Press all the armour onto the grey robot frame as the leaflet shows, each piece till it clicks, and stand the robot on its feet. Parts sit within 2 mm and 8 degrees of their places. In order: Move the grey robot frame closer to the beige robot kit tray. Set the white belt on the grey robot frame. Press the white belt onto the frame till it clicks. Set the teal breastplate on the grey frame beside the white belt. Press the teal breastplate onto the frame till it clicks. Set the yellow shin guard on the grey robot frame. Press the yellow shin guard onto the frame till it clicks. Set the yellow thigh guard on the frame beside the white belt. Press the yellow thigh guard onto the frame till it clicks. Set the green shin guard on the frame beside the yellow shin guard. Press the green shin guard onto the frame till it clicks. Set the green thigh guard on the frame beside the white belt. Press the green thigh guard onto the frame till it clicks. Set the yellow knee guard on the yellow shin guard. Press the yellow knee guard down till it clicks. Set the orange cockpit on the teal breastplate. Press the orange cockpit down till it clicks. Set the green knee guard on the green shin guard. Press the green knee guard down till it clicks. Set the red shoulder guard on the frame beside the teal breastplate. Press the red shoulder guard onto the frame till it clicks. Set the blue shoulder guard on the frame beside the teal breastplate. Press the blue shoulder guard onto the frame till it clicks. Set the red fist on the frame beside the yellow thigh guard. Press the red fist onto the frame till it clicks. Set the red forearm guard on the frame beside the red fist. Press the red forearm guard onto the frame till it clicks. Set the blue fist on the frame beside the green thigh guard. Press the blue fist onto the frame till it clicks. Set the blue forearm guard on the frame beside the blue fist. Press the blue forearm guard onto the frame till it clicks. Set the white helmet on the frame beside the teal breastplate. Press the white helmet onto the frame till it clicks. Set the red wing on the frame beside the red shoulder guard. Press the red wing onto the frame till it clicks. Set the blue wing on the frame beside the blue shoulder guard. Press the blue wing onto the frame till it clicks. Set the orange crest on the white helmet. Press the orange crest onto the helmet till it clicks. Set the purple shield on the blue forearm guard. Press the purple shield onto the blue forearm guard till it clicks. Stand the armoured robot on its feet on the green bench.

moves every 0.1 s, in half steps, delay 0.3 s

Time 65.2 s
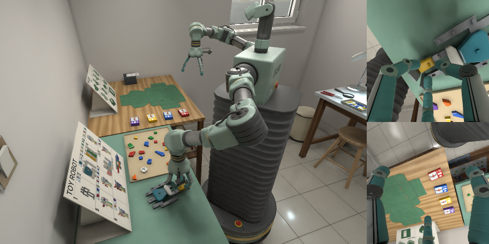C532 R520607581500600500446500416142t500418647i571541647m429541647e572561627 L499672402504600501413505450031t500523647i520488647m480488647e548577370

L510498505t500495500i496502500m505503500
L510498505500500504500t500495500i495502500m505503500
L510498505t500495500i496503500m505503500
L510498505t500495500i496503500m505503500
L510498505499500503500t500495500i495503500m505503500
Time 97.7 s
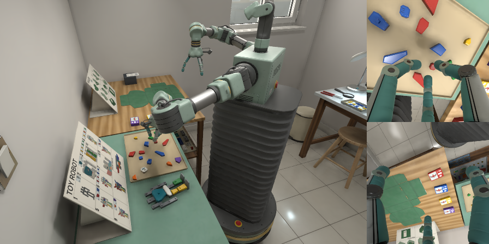C532 R520607581500600500445500416142t500418647i571541647m429541647e572561627 L460664479473596510410471534028t500522646i519489647m481489646e489592406

L483536539502512506500
L494524517
L500510506
hold
hold
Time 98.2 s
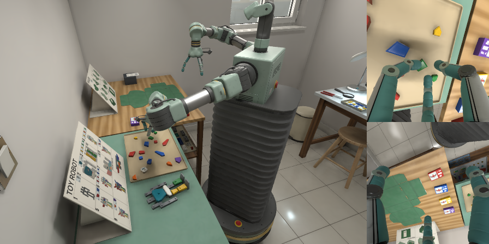C532 R520607581500600500445500416142t500418647i571541647m429541647e572561627 L450670497469593519420464547028t500522646i519489647m481489646e482599419

hold
L504508499e498500505
L506522498
L506530498
L504532499
L502524499
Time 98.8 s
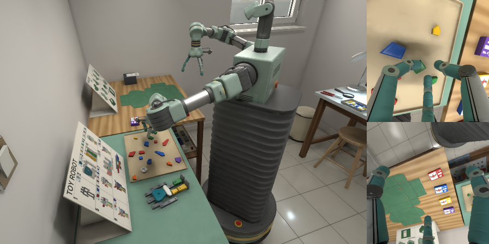C532 R520607581500600500446500416142t500418647i571541647m429541647e572561627 L450673498468593519420463548028t500522646i519489647m481489646e482600419

L502518499
L504510500
hold
hold
Lm500499500
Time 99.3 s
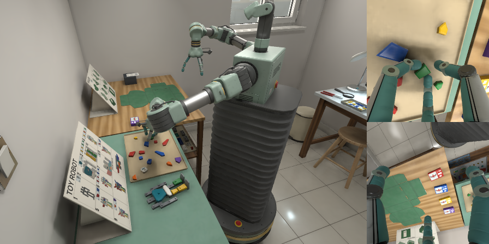C532 R520607581500600500446500416142t500418647i571541647m429541647e572560627 L450678497468593519420463548028t500522646i519489647m481489646e482602420

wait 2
Lt500496500i496501500m504501500
hold
Lt500496500
Lt500499500i499500500m501500500
Lt500498499i495502498m505502498
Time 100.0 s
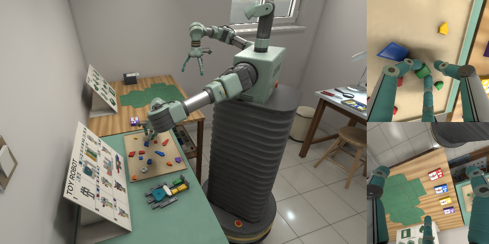C532 R520607581500600500445500416142t500418647i571541647m429541647e572561627 L451679497468593519420463548027t500521646i519490646m481490646e482602420

Lt500498499
Lt500496499i493502498m506503498
Lt500497499i494502498
hold
Lm505501498
L501496502
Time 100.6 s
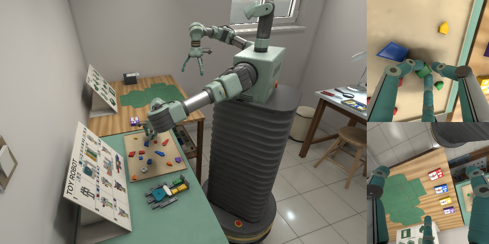C532 R520607581500600500445500416142t500418647i571541647m429541647e572561627 L451679497468593519420463548018t500515645i517492646m484492646e482602420

L500492500
L502484499
L502474499
L504470500
hold
hold
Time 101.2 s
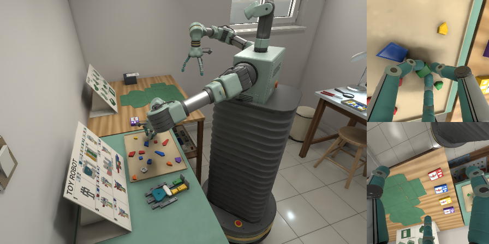C532 R520607581500600500446500416142t500418647i571541647m429541647e572560627 L450678497468593519420463548017t500514645i517493646m484493646e482602420

hold
hold
L505472491500494500500
L510450477500488500500
L523434444500478500500
L536436411500470500500
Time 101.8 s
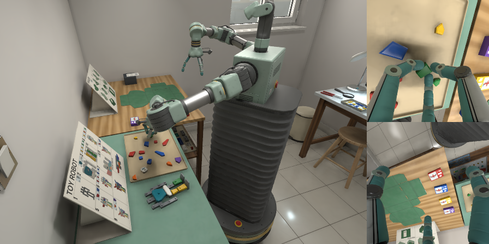C532 R520607581500600500446500416142t500418647i571541647m429541647e572560627 L451675497468593519420463548017t500514645i517493646m484493646e482600420

L548454380500464500500
L555470365500460500500
L558486357500456500500
L557492355499452498500
L557496355499450498500
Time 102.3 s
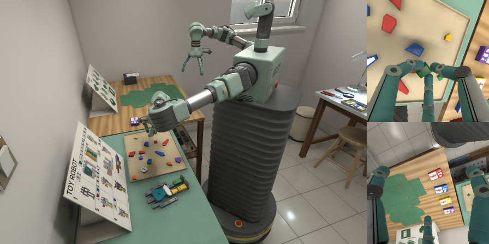C532 R520607581500600500446500416142t500418647i571541647m429541647e572560627 L455666486466593515414463536017t500514645i517493646m484493646e486594410

L557496355499448498500
L557496355499448498500
L557496355499448498500
L557496355499448498500e590440439
L557498355499450498500e598444442
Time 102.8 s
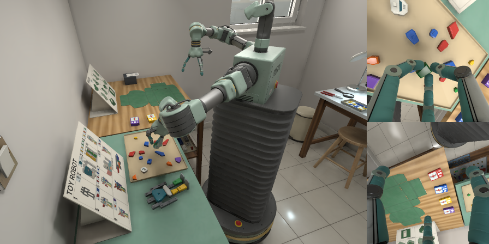C532 R520607581500600500446500416142t500418647i571541647m429541647e572561627 L465664458464593504407463507017t500514645i517493646m484493646e502586391

L557502355500452500500e599444451
L557508355500454500500e597446458
L554522363500458500500
L549538378499462498500
L536550411499470498500
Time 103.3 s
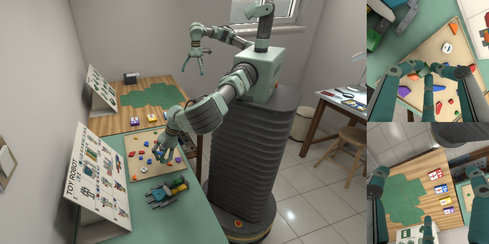C532 R520607581500600500446500416142t500418647i571541647m429541647e572561627 L475664432465593492409464478017t500514645i517493646m484493646e521573378

L523554444497480499500
L511540474498488501500
hold
L504506499500498500500
L504498499
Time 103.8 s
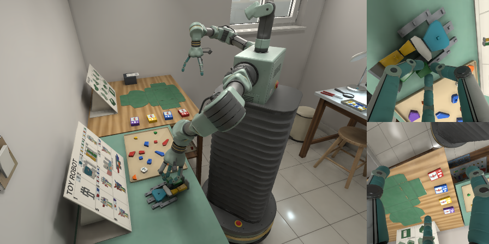C532 R521607581500600500446500416142t500418647i571541647m429541647e572561627 L485671407469594483418465454017t500514645i517493646m484493646e532568374

hold
hold
hold
hold
L503500501
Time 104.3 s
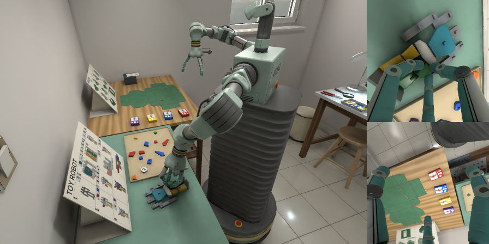C532 R520607581500600500446500416142t500418647i571541647m429541647e572561627 L485675405470594482419465453017t500514645i517493646m484493646e530569374

L503504501
L503506501
L503506501
L503506501
L503506501
hold
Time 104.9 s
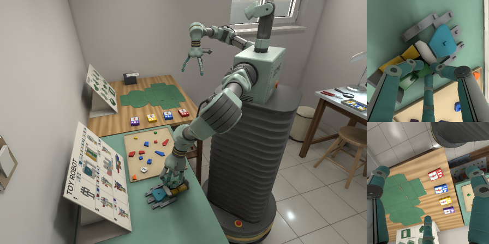C532 R520607581500600500446500416142t500418647i571541647m429541647e572561627 L485676405470594482419465453017t500514645i517493646m484493646e530570375

hold
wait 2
Lt500501500i495500498
Lt500504501i498499499m501499499
Lt500507501i501497500m498497500
Lt500507502i502497501m497496501
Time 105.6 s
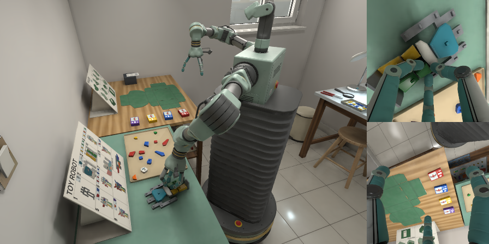C532 R520607581500600500446500416142t500418647i571541647m429541647e572561627 L485677405470594482419465453017t500514645i517493646m484493646e529570375

Li502497501
Li501497501
L503494501i500499500
L504488500
L504482500
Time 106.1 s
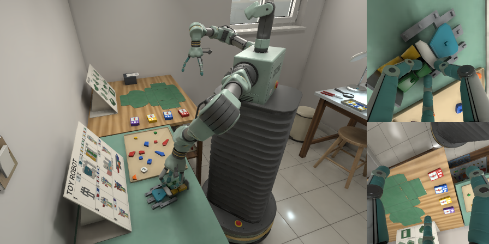C532 R520607581500600500446500416142t500418647i571541647m429541647e572561627 L485677405470594482419465453026t500521647i519490646m482490647e529570375

L504476499
L502478499
L502482499
L503490501
hold
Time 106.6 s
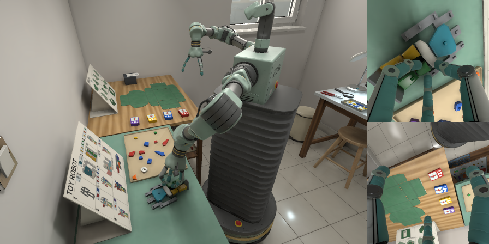C532 R520607581500600500446500416142t500418647i571541647m429541647e572561627 L485675405470594482419465453027t500522647i519489647m481489647e530569375

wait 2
L503498501504500494500t500494500i496503500m505503500
L502498499508500488500
L502498499512500480500t500494500i496503500
L502498499513500478500t500494500i495503500m505503500
L503498501513500478500t500494500m505503500
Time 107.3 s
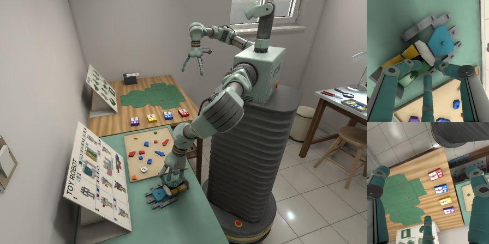C532 R520607581500600500445500416142t500418647i571541647m429541647e572561627 L485673405470594482419465453026t500521647i518489647m482489647e531568374

L503498501513500478500t500494500i495502500m505503500
L504498500513500478500t500494500i495503500m505503500
L505498502515500477500t500494500i495503500m505503500
L505500502515500477500t500495500i495503500m505503500
L505500502513500478500i495503499m505503499
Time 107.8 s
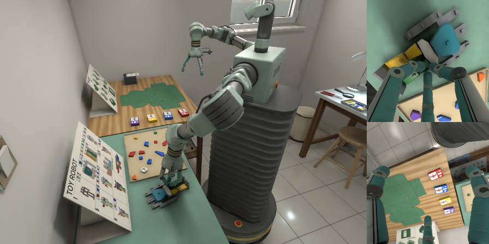C532 R520607581500600500446500416142t500418647i571541647m429541647e572561627 L486674405483598490415481450009t500511647i512493647m489494647e531567375

L503504503509500486500t500496498i496503498m505503497
L503508501505500491500t500494497i494504497m507504496
L503514501
L504518500
L504524500t500484491i482511487m519511487
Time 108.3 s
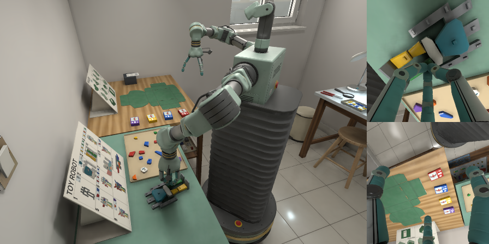C532 R520607581500600500446500416142t500418647i571541647m429541647e572561627 L487674406498600499414498449000t500507648i507496648m493496648e529567375

L504528500t500475483i470517475m530518474
Lt500470478i465520467m535521466
hold
L506516498i467520468
L506504498e503506497
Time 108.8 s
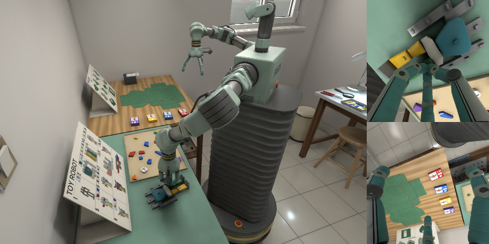C532 R521607582500600500445500416142t500418647i571541647m429541647e572561627 L486675406499600500414499449000t500505647i506496646m495496646e527567376

L506490498
L506476498
L504456500
L505440502
L505448502
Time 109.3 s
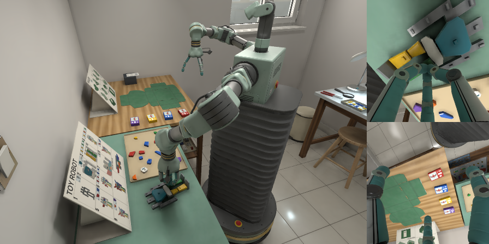C532 R520607581500600500445500416142t500418647i571541647m429541647e572561627 L487675406500600500414500449000t500504646i506496646m495496646e528568376

hold
hold
hold
hold
Lt500477484i472516476m528517475
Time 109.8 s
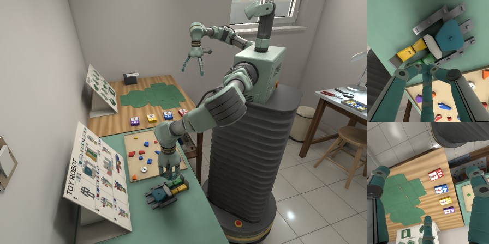C532 R521607582500600500445500416142t500418647i571541647m429541647e573561627 L487667406500600500414499449000t500504646i506496646m495496646e532564374

L498492511t500480486i476514479m525515479
L488482529500496500500t500494493i489506490m511507490
L470478555500490500500t500511499i506496499m493496499
L452478581500484500500t500517500i512492501m487492501
L437484602500478500500i512492502m487492502
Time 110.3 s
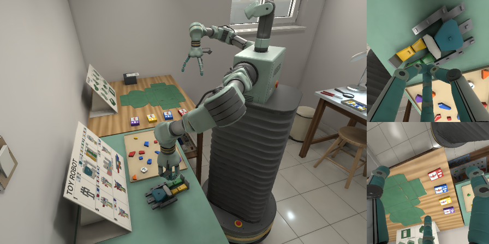C532 R520607581500600500445500416142t500418647i571541647m429541647e572561627 L487667407500600500414500449000t500505646i506496646m495496646e532564374

L429490616500476500500t500509501i509494502m491495502
L425494622500472500500t500502501i504498501
L427496625500472500500i501500500
L427496625501470502500t500499500i500501500m500501500
L427496625501468502500t500499500i499501500
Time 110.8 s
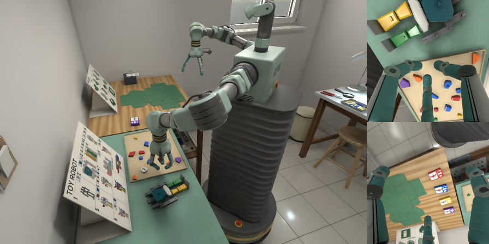C532 R520607581500600500445500416142t500418647i571541647m429541647e572561627 L476664423500600500420500440026t500522646i518489647m483489647e521570378

L427496625501466502500t500499500
L425496626500466500500
L425496626500466500500t500499500i499501500m501501500
L427496625500466500500
L427496625501466502500e417542618
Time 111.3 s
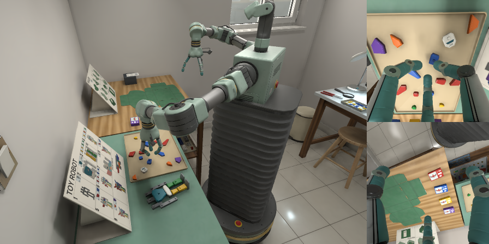C532 R520607581500600500445500416142t500418647i571541647m429541647e572560627 L460664447500600500435500424025t500520646i517490647m482489647e502584390

L427496625499466503500
L427498625499468503500
L427500625498470501500
L429510620500474500500
L434524612501474502500
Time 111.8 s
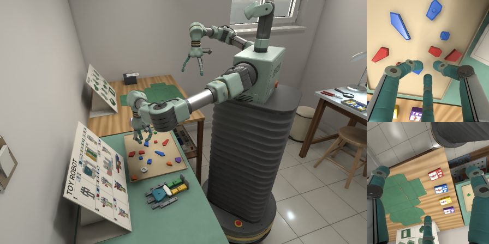C532 R520607581500600500445500416142t500418647i571541647m429541647e572561627 L447664469500600500452500412023t500520646i517490647m483490647e486594411

L448536591501478502500
L465544563501484502500
L482538535
L493524516501496502500
hold
